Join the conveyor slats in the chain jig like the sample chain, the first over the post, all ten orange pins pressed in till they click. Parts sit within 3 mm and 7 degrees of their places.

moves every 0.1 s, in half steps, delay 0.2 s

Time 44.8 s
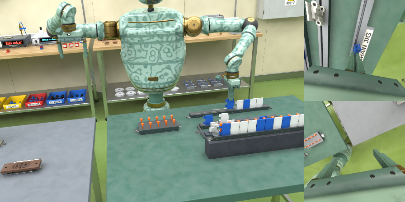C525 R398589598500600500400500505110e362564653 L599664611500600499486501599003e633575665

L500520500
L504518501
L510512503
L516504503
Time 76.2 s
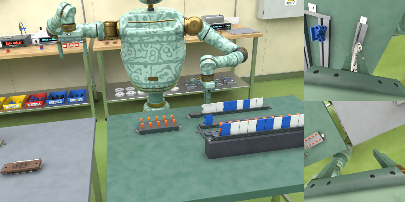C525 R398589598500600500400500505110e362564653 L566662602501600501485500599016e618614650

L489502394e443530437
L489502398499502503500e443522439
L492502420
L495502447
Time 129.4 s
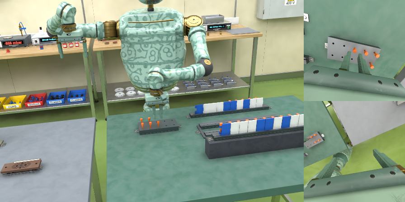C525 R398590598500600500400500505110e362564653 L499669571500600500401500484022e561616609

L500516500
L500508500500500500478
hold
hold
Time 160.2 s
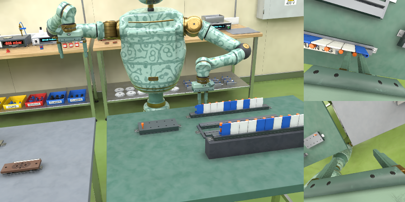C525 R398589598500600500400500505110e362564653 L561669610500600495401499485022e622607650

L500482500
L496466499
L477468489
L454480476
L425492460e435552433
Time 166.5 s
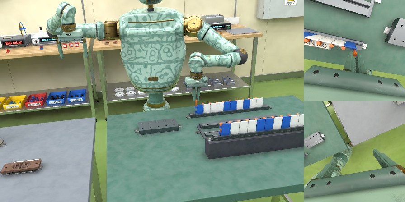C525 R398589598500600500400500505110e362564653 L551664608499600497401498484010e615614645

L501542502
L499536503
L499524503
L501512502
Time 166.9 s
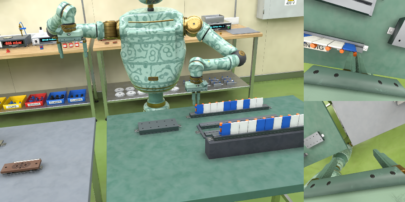C525 R398589598500600500400500505110e362564653 L551668608499600496401498484010e614617646

L501500502
L501498502
L499498503503500501512
L499498503
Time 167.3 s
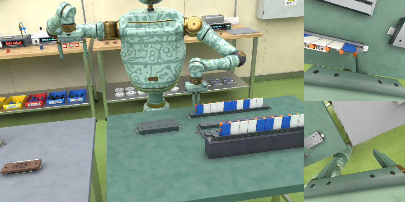C525 R399590598500600500400500505110e362564653 L551668608499600497401498484010e615616646

hold
hold
hold
hold
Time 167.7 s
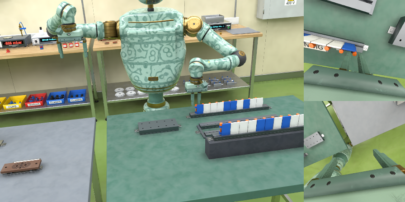C525 R398589598500600500400500505110e362564653 L551668608498600498401498484022e615616646

L500484500
L500464500
L502438499
L501418502e510462473
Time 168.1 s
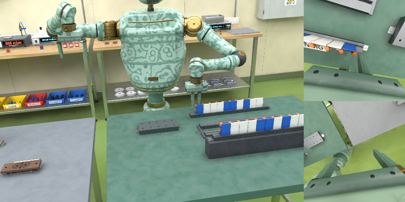C525 R398589598500600500400500505110e362564653 L551666608498600497401498484022e615615645

L499412503e508458468
L498422505e502460468
L484448514501500497500
L469476526503500497500
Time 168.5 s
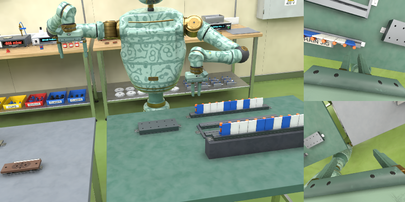C525 R398590598500600500400500505110e362564653 L551650609498600497401498484022e617606639

L464494531
L470500525
L484500514502500499500
hold
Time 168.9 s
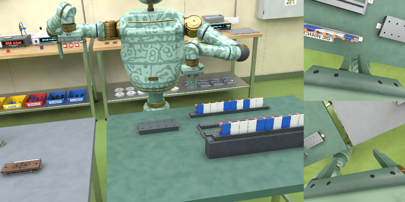C525 R398590598500600500400500505110e362564653 L545645614500600498401499484022e613606632

hold
L501500502
hold
hold
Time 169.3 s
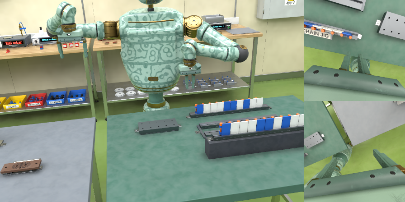C525 R398589598500600500400500505110e362564653 L544645615500600499401500484022e612606631

hold
hold
hold
hold
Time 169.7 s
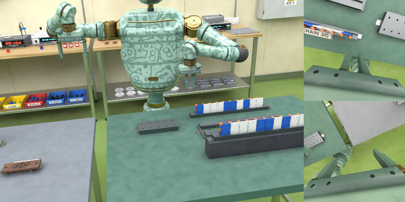C525 R398590598500600500400500505110e362564653 L544645615500600499401500484022e613606631

hold
hold
hold
hold
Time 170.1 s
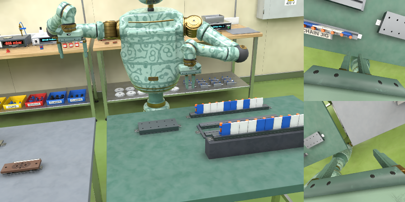C525 R398590598500600500400500505110e362564653 L544645615500600499401500484022e613606631

done
